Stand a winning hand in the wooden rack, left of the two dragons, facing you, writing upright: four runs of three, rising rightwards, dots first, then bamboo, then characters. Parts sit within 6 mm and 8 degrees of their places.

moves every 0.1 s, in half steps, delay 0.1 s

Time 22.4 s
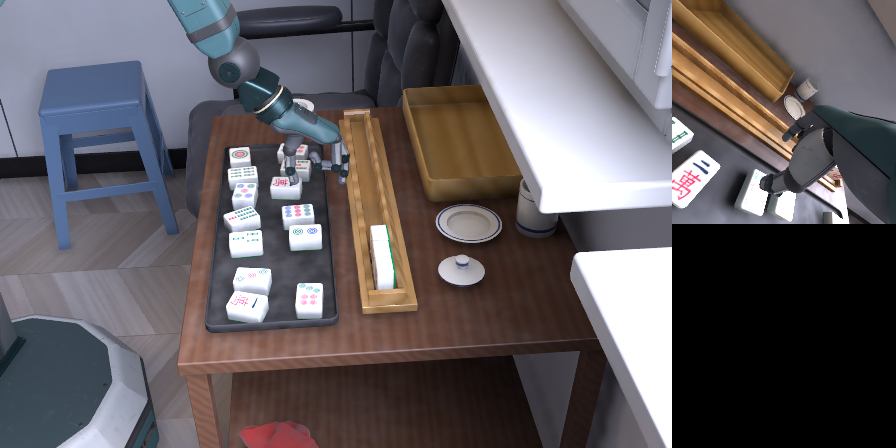C537 R484676523500600499600500494041t515508624i515585625m506543574e412546524

R446534576511502501500
R448532571511500501500
R468520547506500500500
R488508519
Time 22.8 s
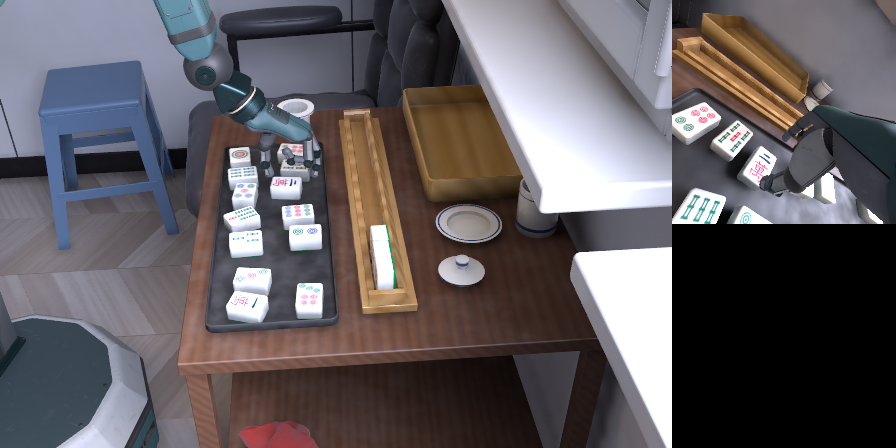C537 R472682538501600507600500493041t515508624i515585625m506543574e413547532

hold
hold
hold
hold
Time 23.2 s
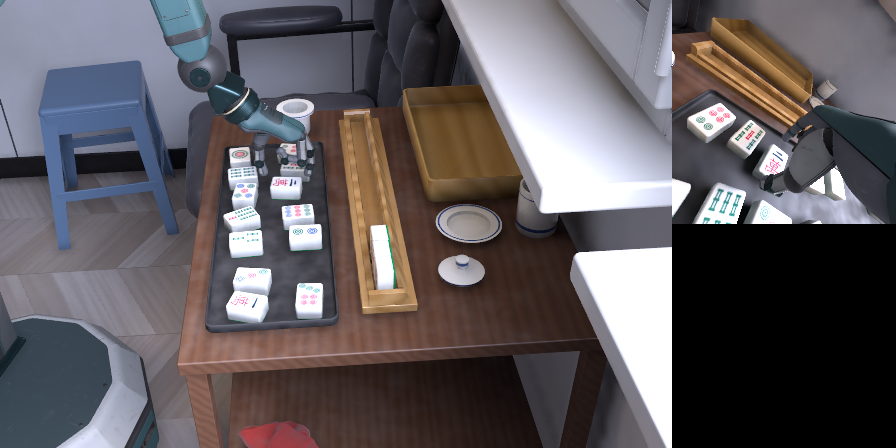C537 R471683540501600508600500493041t515508624i515585625m506543574e413548533

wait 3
R500514500
R498528501502502499500
R498536501
R500534500
